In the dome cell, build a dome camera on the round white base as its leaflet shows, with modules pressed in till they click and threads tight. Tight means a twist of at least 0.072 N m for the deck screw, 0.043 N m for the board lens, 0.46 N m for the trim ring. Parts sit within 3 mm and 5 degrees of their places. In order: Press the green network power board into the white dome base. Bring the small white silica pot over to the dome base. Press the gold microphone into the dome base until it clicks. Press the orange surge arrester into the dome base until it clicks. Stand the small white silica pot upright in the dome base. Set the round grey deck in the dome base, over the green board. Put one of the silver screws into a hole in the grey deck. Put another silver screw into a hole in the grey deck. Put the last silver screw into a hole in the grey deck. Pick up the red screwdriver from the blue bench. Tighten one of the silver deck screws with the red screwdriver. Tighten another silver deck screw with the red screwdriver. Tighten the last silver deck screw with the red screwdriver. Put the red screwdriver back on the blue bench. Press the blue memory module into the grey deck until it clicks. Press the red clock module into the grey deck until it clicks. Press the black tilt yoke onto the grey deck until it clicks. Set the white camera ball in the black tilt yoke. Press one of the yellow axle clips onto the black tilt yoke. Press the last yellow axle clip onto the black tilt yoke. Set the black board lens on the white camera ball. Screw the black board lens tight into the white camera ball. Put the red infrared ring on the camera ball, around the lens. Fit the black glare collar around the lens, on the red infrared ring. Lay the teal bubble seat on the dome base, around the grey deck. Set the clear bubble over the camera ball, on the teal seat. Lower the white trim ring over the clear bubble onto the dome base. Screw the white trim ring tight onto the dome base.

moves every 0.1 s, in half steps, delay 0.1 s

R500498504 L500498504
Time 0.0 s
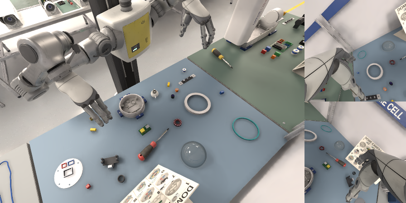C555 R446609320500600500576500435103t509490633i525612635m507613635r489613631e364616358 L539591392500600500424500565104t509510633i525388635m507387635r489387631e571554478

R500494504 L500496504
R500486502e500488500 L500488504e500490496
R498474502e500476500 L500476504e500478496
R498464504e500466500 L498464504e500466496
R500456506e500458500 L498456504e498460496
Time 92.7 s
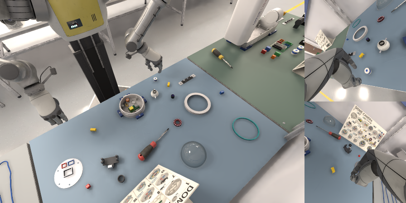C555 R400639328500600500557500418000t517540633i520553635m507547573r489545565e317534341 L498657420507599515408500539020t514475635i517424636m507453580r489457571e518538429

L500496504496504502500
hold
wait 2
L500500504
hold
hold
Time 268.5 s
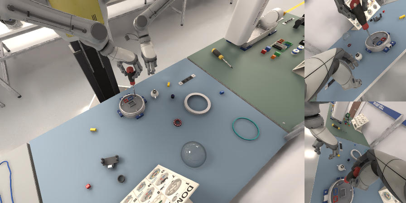C555 R471621377501600500600499500026t515528633i525569635m507571635r489565632e383520345 L489651415500600500461500592042t514478634i526420635m507420635r489456571e542552473

Rt493518495
Rt493518495
Rt493518495
Rt493518495
Rt493518495
Rt493518495
Rt493518495
Rt493518495
Rt493518495
R496502502500500498500t493518495
R496504504t494518495
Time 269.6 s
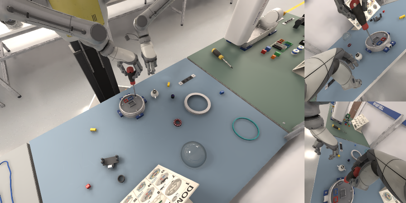C555 R471621377501600500600499500026t515528633i525569635m507571635r489565632e383520345 L489651415500600500461500592042t514478634i526420635m507420635r489456571e542552473

Rt494518495
R496502502t494518495
R496504502t494518495
R496506502t494518495
R496504502t494518495
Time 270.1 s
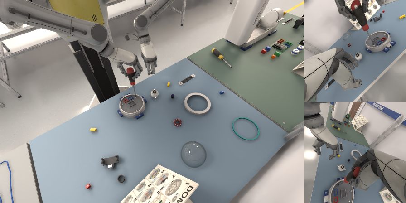C555 R471623377502600500600498500026t515528633i525569635m507571635r489565632e383521344 L489651415500600500461500592042t514478634i526420635m507420635r489456571e542552473

R496502502t494518495
Rt494518495
Rt494518495
Rt494518495
Rt494518495
Rt494518495
Rt494518495
R496500502500508500500t494518495
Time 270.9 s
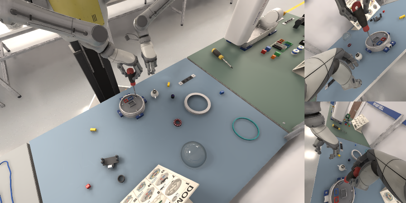C555 R471623377502600500600498500026t515528633i525569635m507571635r489565632e383522344 L489651415500600500461500592042t514478634i526420635m507420635r489456571e542552473

R496502502500532500500t494518495
R498504502500562500500t494518495
R502502500500588500500t494518495e554516516
R502502500498606500500t494518495m500494498
R502502500498614500500t494518495
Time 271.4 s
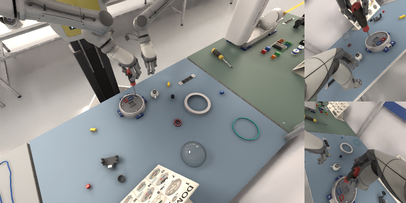C555 R471624377502600501588499452026t515528633i525569635m507571635r489565632e388524345 L488651415500600500461500592042t514478634i526420635m507420635r489456571e542552473

R502502500498614500500t494518495e600514554
R500502500498614502500t494518495
R498500500498614502500t494518495
R496500500498614502500t494518495
R496500498498614502500t494518495
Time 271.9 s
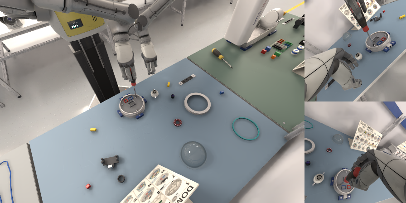C555 R472624377502600499504499400026t515528633i525569635m507571635r489565632e411528357 L489651415500600500461500592042t514478634i526420635m507420635r489456571e542552473

R496502498500614502500t494518495
R496502498500614502500t494518495e540544524
R496500498500614502500t494518495e532534522
R496500500500614500500t494518495
R496500500500614500500t494518495
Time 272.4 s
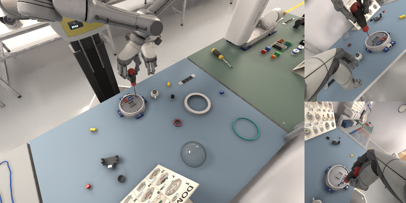C555 R471624377499600498416498446026t515528633i525569635m507571635r489565632e422538364 L489651415500600500461500592042t514478634i526420635m507420635r489456571e542552473

R494502498502614500500t494518495e498540484
R494502498502612498500t494518495e486528476
R494500500500614498500t494518496
R494500500502614498500t494518496
R494502498502614498500t494518495
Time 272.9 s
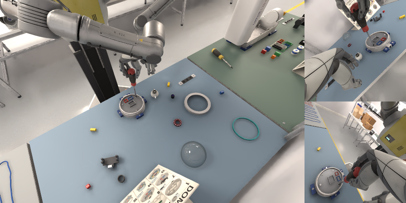C555 R471624377498600499410499544026t515528634i525569635m507571635r489565632e420546358 L489651415500600500461500592042t514478634i526420635m507420635r489456571e542552473

R492502498502614498500t494518495
R494502502504614498500t494518495
R494502502504614498500t494518495
R494502502502616498500t494518495
R496502502502616498500t494518495
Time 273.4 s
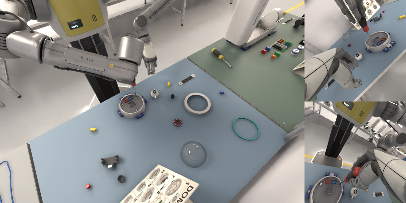C555 R470624377499600501491499600026t515528634i525569635m507571635r489565632e399549342 L488651415500600500461500592042t514478634i526420635m507420635r489456571e542552473

R496502502502614496500t494518495
R496502502502614496500t494518495
R496502502502614496500t494518495
R498502504502614496500t493518495
R500502506502608496500t493518495
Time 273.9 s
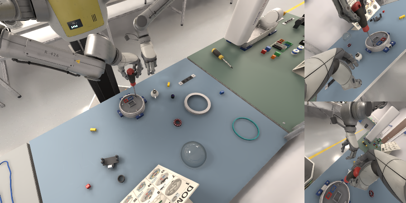C555 R470624377500600501581499558026t515528634i525569635m507571635r489565632e380536337 L488651415500600500461500592042t514478634i526420635m507420635r489456571e542552473

R500500504500592498500t493518495
R498500500498570498500t493518495e562410584
R496502496498538498500t493518495
R494502492t493518495
Rt493518495
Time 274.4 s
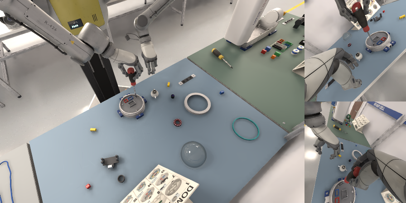C555 R471624378502600501600498501026t515528634i525570635m507571635r489565632e391509355 L489651415500600500461500592042t514478634i526420635m507420635r489456571e542552473

Rt493518495
Rt493518495
Rt493518495
Rt493518495
Rt493518495
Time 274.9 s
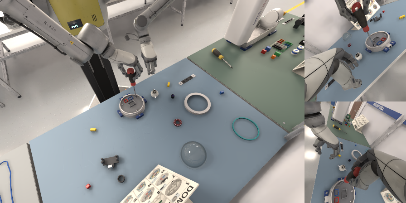C555 R471624378502600501600498501026t515528634i525570635m507571635r489565632e391508355 L489651415500600500461500592042t514478634i526420635m507420635r489456571e542552473

Rt493518495
R496500498t493518495
R496496498t493518495
R496492500t493518495
R498488500t493518495
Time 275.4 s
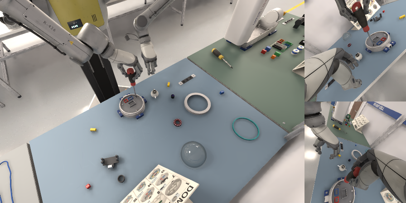C555 R471624377502600501600498501026t515528634i525570635m507571635r489565632e391508355 L489651415500600500461500592042t514478634i526420635m507420635r489456571e542552473

R498486500500494500500t493518495
R498486500500470500500t493518495
R496488502500442500500t493518495
R494494498500414500500t493518495
R494498494500396500500t493518495
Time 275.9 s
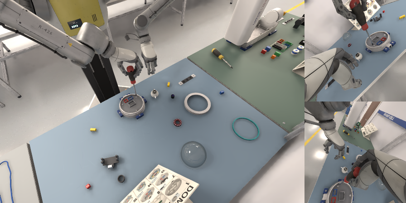C555 R471621378501600501592499538026t515528634i525570635m507571635r489565632e382519344 L489651415500600500461500592042t514478634i526420635m507420635r489456571e542552473

R496498490500388500500t493518495
R498498496502386500500t493518495
R498498500502386500500t493518495
R500498502502386500500t493518495
R500498502502386502500t493518495
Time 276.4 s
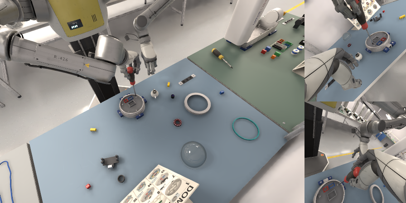C555 R470621376501600502515498599026t515528634i525570635m507571635r489565632e389544338 L489651415500600500461500592042t514478634i526420635m507420635r489456571e542552473

R500498500500386502500t493518495e610524552
R500498500498386502500t493518495
R500496502498386502500t493518495e604496572
R500496504498386502500t493518495
R500496504496386502500t493518495
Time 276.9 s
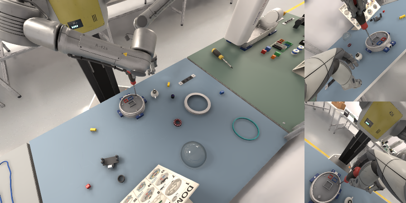C555 R471621376500600502430498572026t515528634i525570635m507571635r489565632e410546349 L489651415500600500461500592042t514478634i526420635m507420635r489456571e542552473

R498498502496386502500t493518495
R498498502496386502500t493518495
R500498502498386500500t493518495e532458550
R500496504498386500500t493518495
R498496504498384502500t493518495
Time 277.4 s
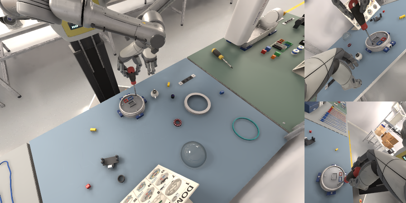C555 R471621376499600500403500477026t515528634i525570635m507571635r489565632e422539363 L489651415500600500461500592042t514478634i526420635m507420635r489456571e542552473

R498496504496384502500t493518495
R498496502498386500500t493518495
R496496502498386500500t493518495
R494498504500386500500t493518495 L496498500
R496496506500386500500t493518495
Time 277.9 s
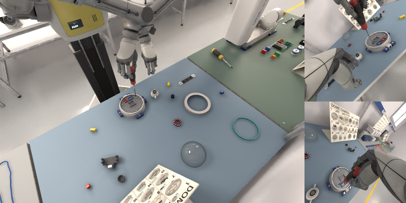C555 R472621377500600498471498404026t515528634i525570635m507571635r489565632e419525366 L489651415500600500461500592042t514478634i526420635m507420635r489456571e542552473

R496496504500386500500t493518495
R494496504500386498500t493518495
R494498504500386498500t493518495
R494500504500386498500t493518495
R492500502500386500500t493518495e410504444
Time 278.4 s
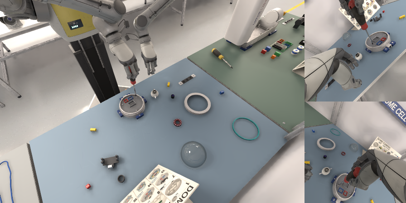C555 R472621377501600499567498426026t515528634i525570635m507571635r489565632e401518355 L488651415500600500461500592042t514478634i526420635m507420635r489456571e542552473

R492502502502390500500t493518495e422500458
R492502502502406498500t493518495e446496476
R494500500502428498500t493518495e470494492
R498496500502460498500t493518495
Rt493518495
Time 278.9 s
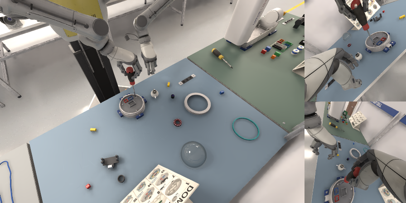C555 R470622377501600499600499498026t515528634i525570635m507571635r489565632e385517347 L488651415500600500461500592042t514478634i526420635m507420635r489456571e542552473

R498498502502498498500t493518495
Rt493518495
Rt493518495
Rt493518495
Rt493518495
Rt493518495
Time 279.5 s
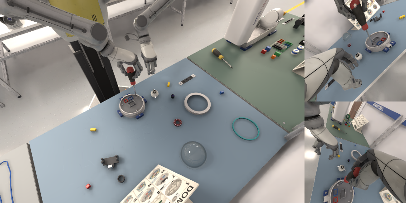C555 R471621377502600501600498501026t515528634i525570635m507571635r489565632e384517347 L489651415500600500461500592042t514478634i526420635m507420635r489456571e542552473

Rt493518495
Rt493518495
Rt493518495
R496500502t493518495
R496502502t493518495
R494504500t493518495
R496504500t493518495
R496502502t493518495
R496502502t493518495
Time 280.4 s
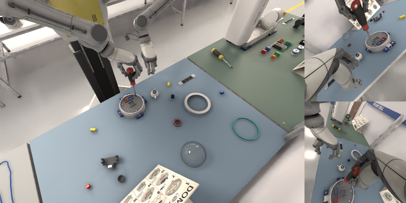C555 R471622377502600501600498501026t515528634i525570635m507571635r489565632e384517347 L489651415500600500461500592042t514478634i526420635m507420635r489456571e542552473

R496504502t493518495
R496506502t493518495
Rt493518495
R496502502t493518495
Rt493518495
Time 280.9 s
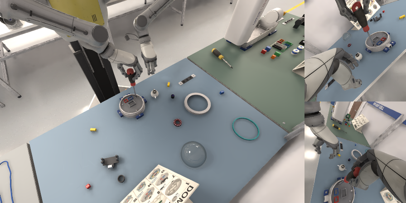C555 R471624377502600501600498501026t515528634i525570635m507571635r489565632e385518346 L488651415500600500461500592042t514478634i526420635m507420635r489456571e542552473

Rt493518495
Rt493518495
Rt493518495
Rt493518495
R496500502500504500500t493518495
R496502502500528500500t493518495
R498504502500556500500t493518495
R500504502500584500500t493518495e544522508
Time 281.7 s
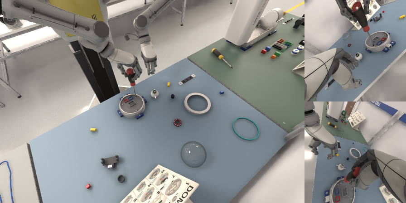C555 R470624377502600501599498487026t515528634i525569635m507571635r489565632e385519346 L488651415500600500461500592042t514478634i526420635m507420635r489456571e542552473

R502502502498604500500t493518495
R504502502498612500500t493518495
R502502502498614500500t493518495e596512552
R500502500498614500500t493518495
R498502500498614502500t493518495
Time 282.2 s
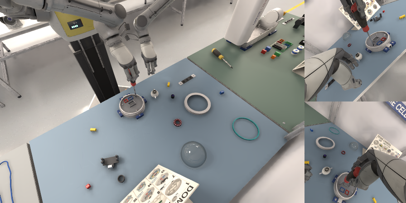C555 R471624377502600500547499412026t515528634i525569635m507571635r489565632e402523353 L489651415500600500461500592042t514478634i526420635m507420635r489456571e542552473

R498502500498614502500t493518495
R498502500498614502500t493518495
R498502500498614502500t493518495
R496502500500614502500t493518495
R496502498500614500500t493518495e530548512
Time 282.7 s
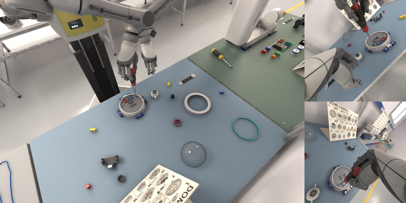C555 R472624377500600499448499414026t515528634i525569635m507571635r489565632e419532362 L489651415500600500461500592042t514478634i526420635m507420635r489456571e542552473

R494502498500614500500t493518495e524536512
R496502500500614500500t493518495
R496502500502614500500t493518495
R494502498502612500500t493518495e484548468
R494502498502612498500t493518495
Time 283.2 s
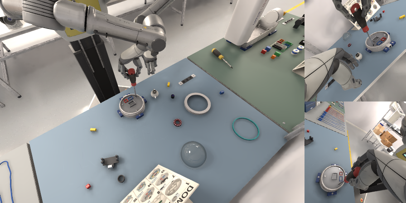C555 R471624376499600499400499500026t515528634i525569635m507571635r489565632e423543362 L489651415500600500461500592042t514478634i526420635m507420635r489456571e542552473

R494502500500614498500t493518495
R494502502502614500500t493518495
R494502502502614498500t493518495
R494502500502616498500t493518495
R494502500502616498500t493518495
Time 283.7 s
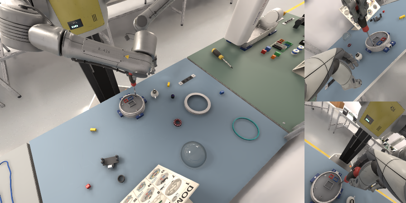C555 R471624376499600500448500586026t515528634i525569635m507571635r489565632e410550349 L489651415500600500461500592042t514478634i526420635m507420635r489456571e542552473

R494502502504614498500t493518495
R496502504502614496500t493518495
R496502502502616496500t493518495
R496502502502614496500t493518495
R496502504502614498500t493518495
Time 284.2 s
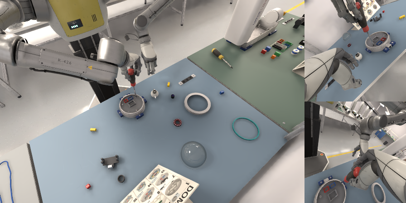C555 R470624377500600500548500588026t515528634i525569635m507571635r489565632e385545336 L488651415500600500461500592042t514478634i526420635m507420635r489456571e542552473

R498502506502614498500t493518495
R500502506502610496500t493518494
R500502504500594496500t493518494
R498500500500576498500t493518495e570396594
R496500496498544500500t493518495
